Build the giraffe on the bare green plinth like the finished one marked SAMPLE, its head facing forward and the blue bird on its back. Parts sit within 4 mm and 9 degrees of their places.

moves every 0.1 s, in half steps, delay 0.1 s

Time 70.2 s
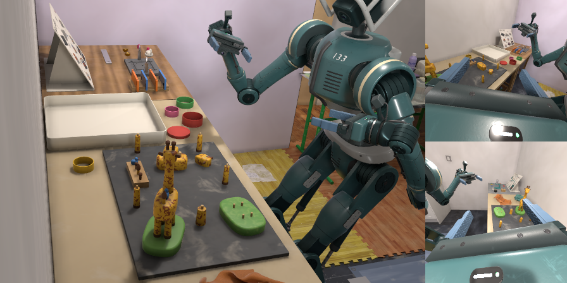C528 R527625642522507403408469477110e550685713 L583634556420507559560513579110e668687553

hold
R500496500 L500496500
R500484500e500484500 L500484500e500484500
R500468500e500466500 L500468500e500466500
R500452500e498454499 L500452500e499454497
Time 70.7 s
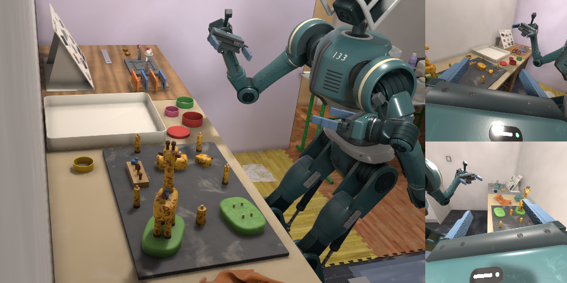C528 R527622642522507403408469477110e549684713 L583632556420507559560513579110e668686553

R500444500e492450499 L500446500e497452490
R500448500e494452500 L500448500e498454493
R500458500e499458502 L500458500e500458500
R500464500e504462501 L500462500e500460504
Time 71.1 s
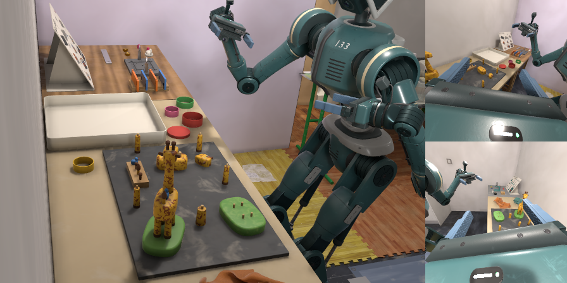C528 R527611642522507403408469477110e548673713 L583621556420507559560513579110e668676551

R500460500e502458501 L500458500e501458503
R500456500e501456498 L500456500e501456503
R500458500e503458499 L500460500e501458503
R500466500e506464500 L500468500e503462510
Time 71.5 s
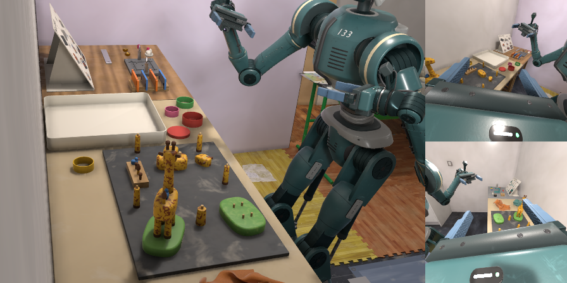C528 R527604642522507403408469477110e548665713 L583613556420507559560513579110e668667552

R500480500e508476501 L500480500e503474510
R500494500
L500500500
hold
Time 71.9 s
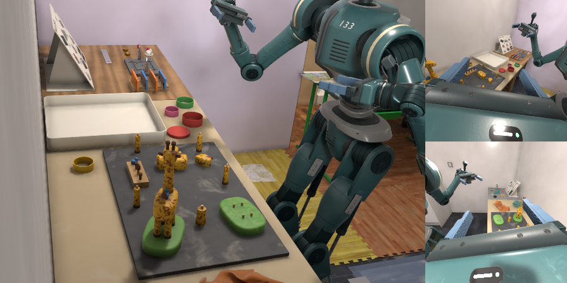C528 R527599642522507403408469477110e550659713 L583609556420507559560513579110e668662553

hold
hold
B503502505
B511509518
B522518536
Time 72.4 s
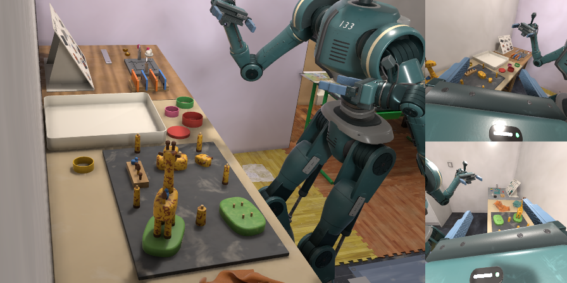C528 R527599641523507403408469476110e549659713 L583609556420507559559513579110e668662553

B532526553
B539531563
B541533567
B539532565
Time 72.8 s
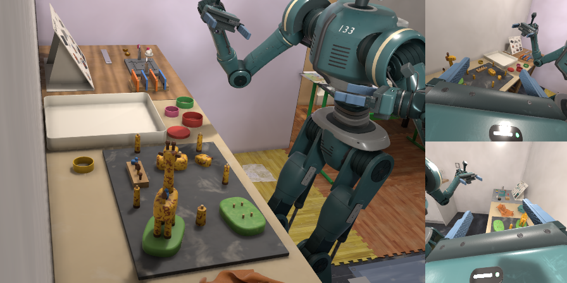C528 R521599614536507407412469464110e534659688 L589609537412507547548513587110e673662546

B534528557
B527522544
B516513527
hold
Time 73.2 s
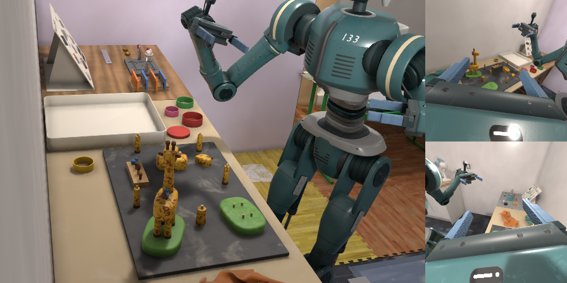C528 R519599579551507414419469450110e519659655 L599609515406507532533513594110e681662538

hold
hold
hold
hold
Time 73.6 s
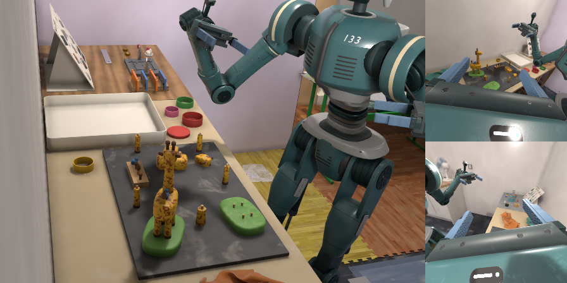C528 R520599577552507415420469448110e519659651 L600609514405507531531513594110e682662538

hold
hold
R489504479511496498460
R478508453525490497460
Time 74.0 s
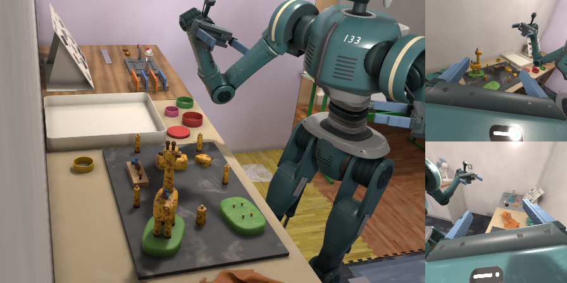C528 R520599576552507415420469449110e519659651 L600609514405507531531513594110e682662538

R466512433540484496460
R461518425549482496460
R454524420553484497460
R447530421554490500460e461408425
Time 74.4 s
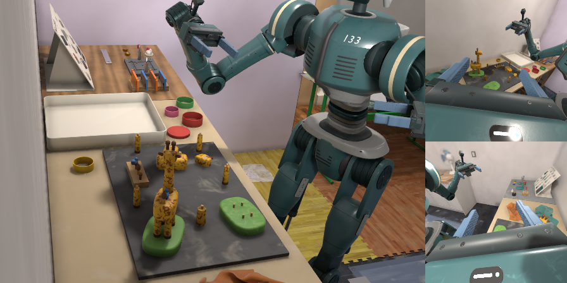C528 R513602564561526425426486435080e507646643 L600609513405507531531513594110e682662538

R435546425557502503465e464402443
R427562435557512507500e472408461
R421576461553522512500
R425582484549530513500
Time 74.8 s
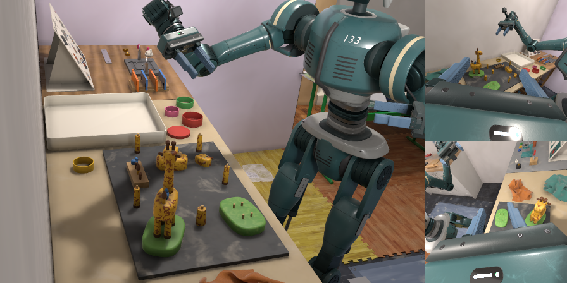C528 R501611548561553442426512434044e500627631 L600609513405507531531513594110e682662537

R429584507542540512500
R431584522538548513500
R433588540535550514500
R438586553532552512500
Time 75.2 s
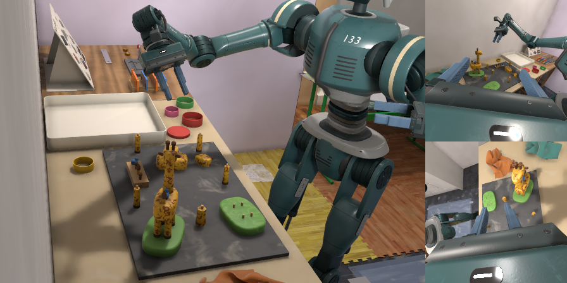C528 R486628548542575449411523461036e498622632 L600609513405507531531513594110e682662537

R446578562524554509500
R452570569520556510500
R457568578518556509500e508538578
R460568585516558508500
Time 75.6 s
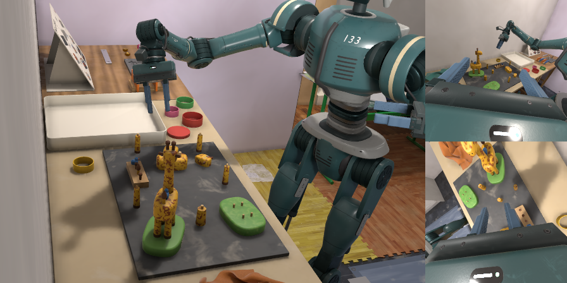C528 R474645560516587453402520503036e497628646 L600609513405507531531513594110e682662537

R464568593515558506500
R468566599515558506500
R474560599513556505500
R480554595510556506500
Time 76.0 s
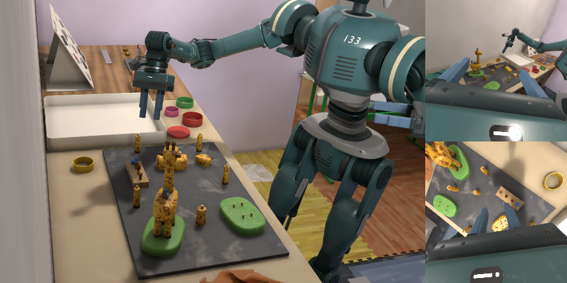C528 R466659579493592462411512545036e500634664 L600609513405507531531513594110e682662537

R484552597509556506500
R486552602507558505500
R486552606507558503500
R489550599507552503500
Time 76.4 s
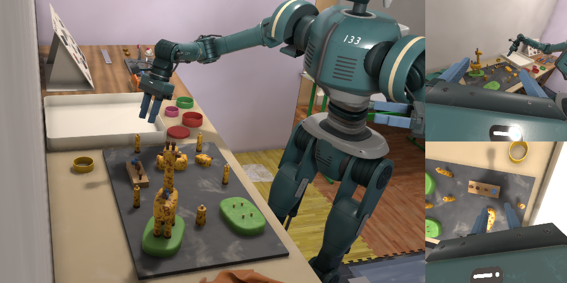C528 R463669597478594472433506574036e506635681 L600609513405507531531513594110e682662537

R493538579507540503500e524496544
R495526556506528502500
R497514529504516501500
R498506510
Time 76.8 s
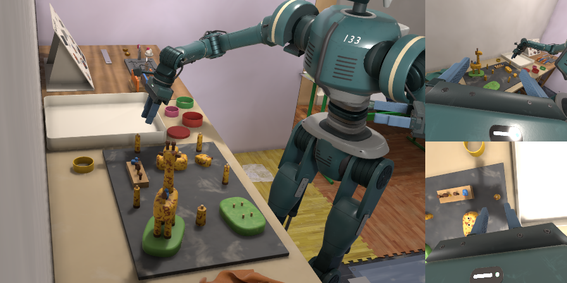C528 R461678616469594486461501592036e511634692 L600609513405507531531513594110e682662537

hold
hold
R497518490
R491538484
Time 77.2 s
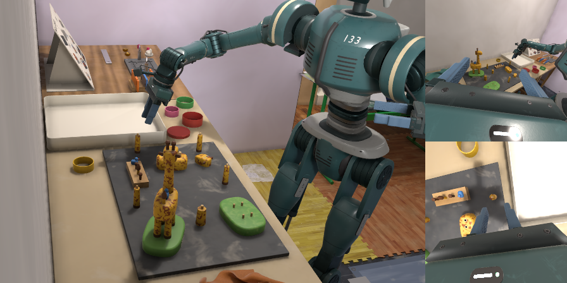C528 R460680618468594488465500594036e511634692 L600609513405507531531513594110e682662538

R486552482
R480554486
R478556489
R480552492
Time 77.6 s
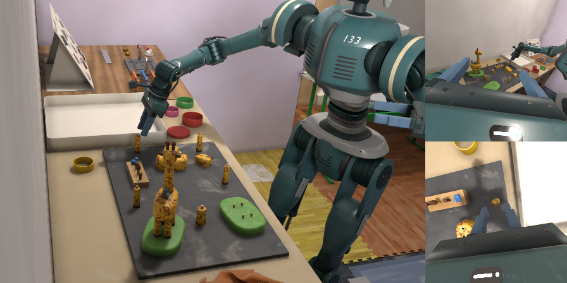C528 R457690615468594488465500594036e511639687 L600609513405507531531513594110e682662538

R483542493
R489530496
R494516498
hold
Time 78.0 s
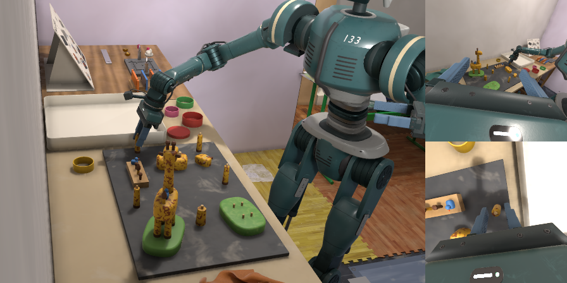C528 R454698613468594488465500594036e511642683 L600609513405507531531513594110e682662537

hold
R500500500500500500464
hold
hold
hold
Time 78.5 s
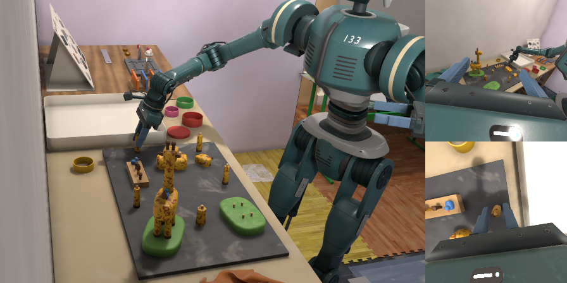C528 R454699613468594488465500594025e511643683 L600609513405507531531513594110e682662537

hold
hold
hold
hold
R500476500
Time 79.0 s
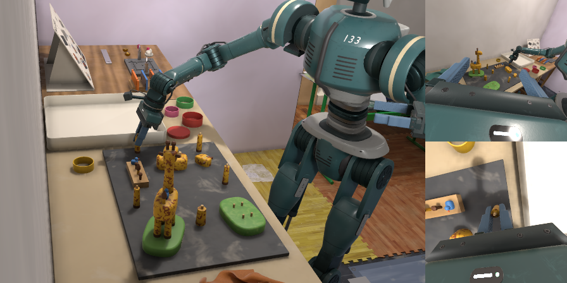C528 R454699613468594488465500594016e511643683 L600609513405507531531513594110e682662537

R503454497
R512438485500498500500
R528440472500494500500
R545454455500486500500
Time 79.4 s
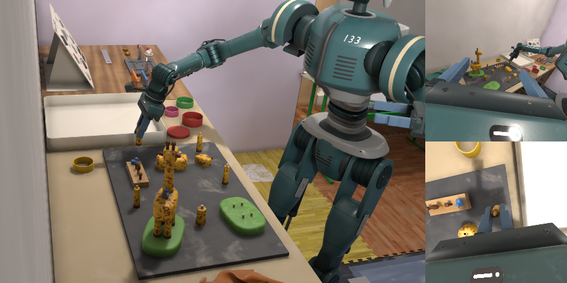C528 R455689611468594488464500593017e510640684 L600609513405507531531513594110e682662538

R559472442500480500500
R571488429501476498500
R577494425500476500500
R579500424500476500500
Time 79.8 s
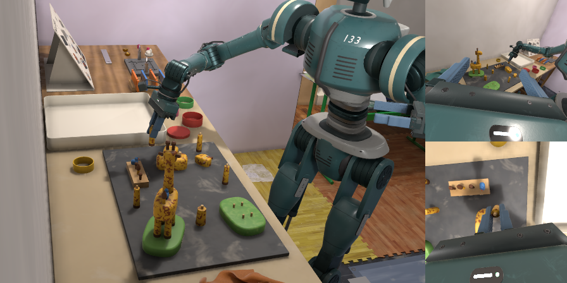C528 R468684599470594484451500587016e509641680 L600609513405507531531513594110e682662538

R579500424498476499500
R581498420499476497500
R580498422501476498500
R580498422500476500500
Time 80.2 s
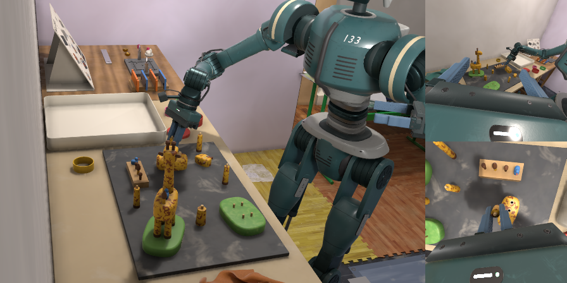C528 R485683583474594478437500578016e509646670 L600609513405507531531513594110e682662537

R581498424500476500500
R581498424500476500500
R579498424498476499500
R579498424498476499500
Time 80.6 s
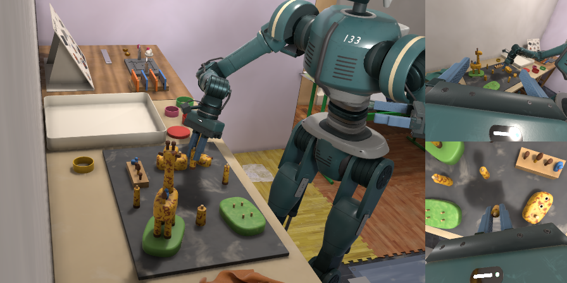C528 R500683569477594475426500567016e510650656 L600609513405507531531513594110e682662537

R579498424500476500500
R579498424500476500500
R582498422500476500500
R580498426500476500500e512486425
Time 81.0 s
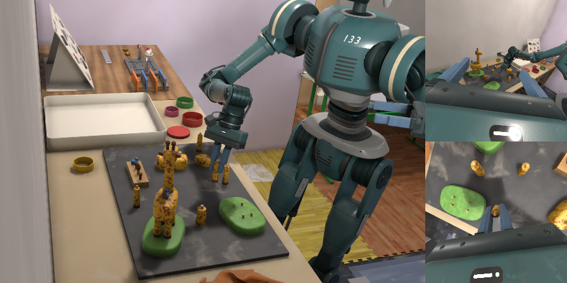C528 R519683551482594471414500551016e513652640 L600609513405507531531513594110e682662538

R578500427498476499500e513482428
R568502436498476499500e518490438
R557506447501478498500
R544514459500486500500
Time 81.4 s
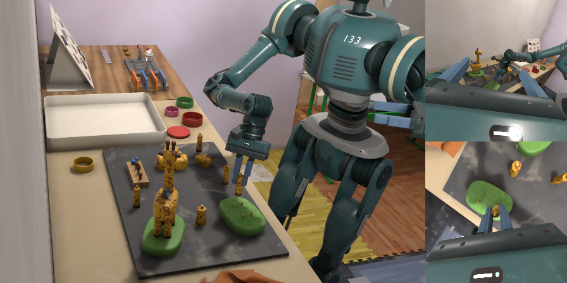C528 R533683539487594468407500537016e517650625 L600609513405507531531513594110e682662538

R531520469498494499500
R517516483
hold
R500500500500500500500
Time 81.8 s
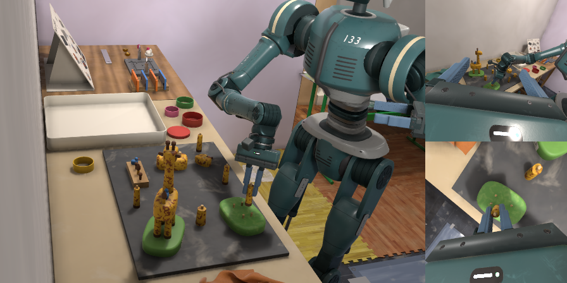C528 R540686532490594467405500531016e521651619 L600609513405507531531513594110e682662537

R499500502
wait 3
R499500502
hold
hold
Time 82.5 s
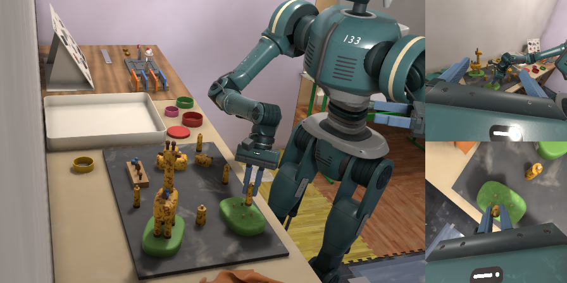C528 R540686532490594467405500531016e521651619 L600609513405507531531513594110e682662537

hold
R494500483502500501500
R486502464
R486504460
R489506468500500500500
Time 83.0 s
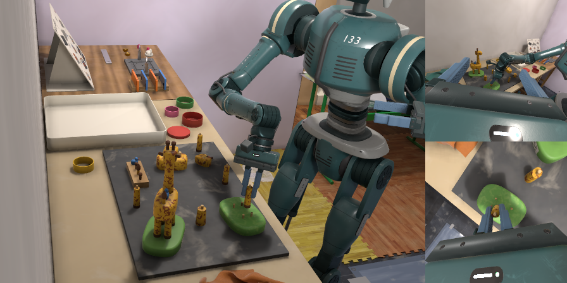C528 R539686529489594468405500531016e521649616 L600609513405507531531513594110e682662537

R494508483
R498508495500500500500
R500510500
R500512500
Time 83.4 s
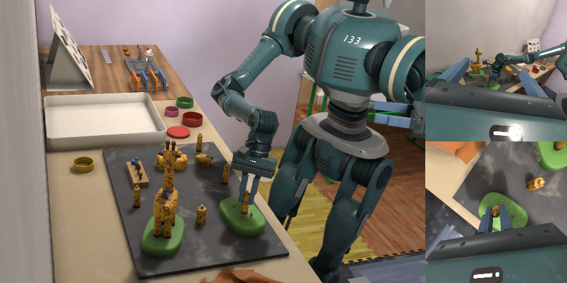C528 R537688524490594468405500531016e523648613 L600609513405507531531513594110e682662537

R499514502
R502514501
R502516501
R502514501
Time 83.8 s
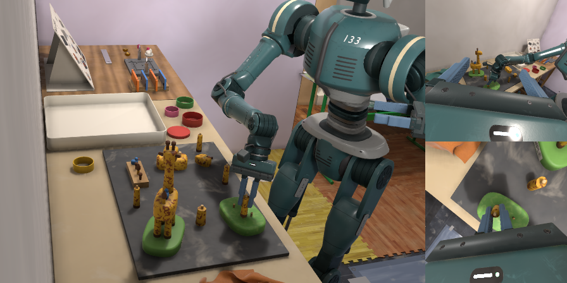C528 R537690524489594468405500531016e523649614 L600609513405507531531513594110e682662537

R501508503
hold
hold
R501504503503500499512
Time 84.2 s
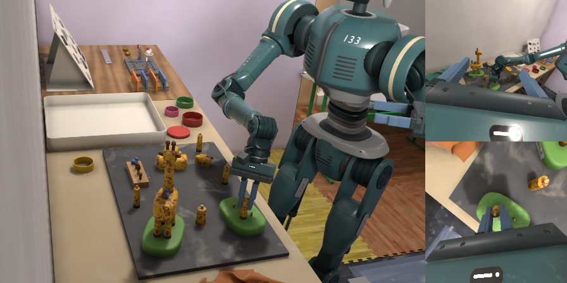C528 R537692524489594468405500531016e523649614 L600609513405507531531513594110e682662537

hold
hold
hold
hold
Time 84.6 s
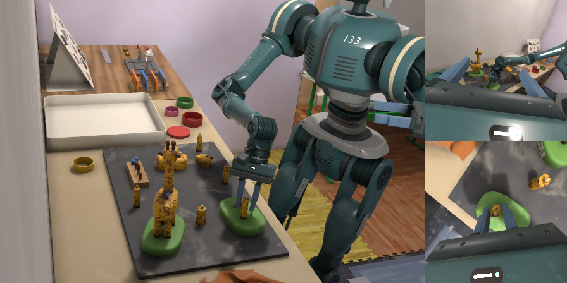C528 R537692525490594469405500531028e523650614 L600609513405507531531513594110e682662537

hold
hold
R500476500
R499452502
R500434506
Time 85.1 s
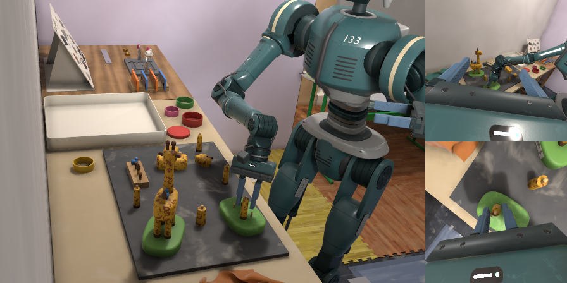C528 R537689525490594469405500531028e523649613 L600609513405507531531513594110e682662537

R499430514
R497432525
R492446536500500500508
R493462546501502498500e469488529
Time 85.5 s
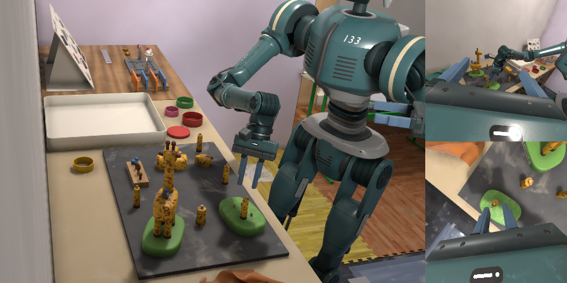C528 R537675528489594469405500531028e519645613 L600609513405507531531513594110e682662537

R491478557503506499500e466488538
R491496567503506499500
R488508579503506499500
R487522589503506499500
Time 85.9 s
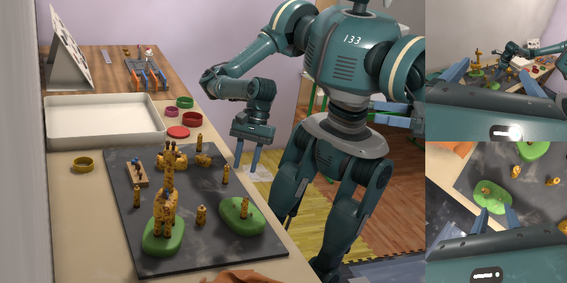C528 R535671539489595470406500534036e513643621 L600609513405507531531513594110e682662537

R486532596503506499500
R486540597503506499500
R486540597503506499500
R486540597503506499500
